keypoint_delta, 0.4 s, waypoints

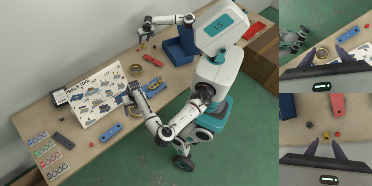R 41 1297 1449, -11 97 24, -91 0 -41, 58. L -26 1194 699, -1 100 0, -96 -1 -27, 86. Base. Camera 2172, 0 82 58, 100 0 0

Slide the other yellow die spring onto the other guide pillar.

R496526499493500497508500503 L500501500 B500500500
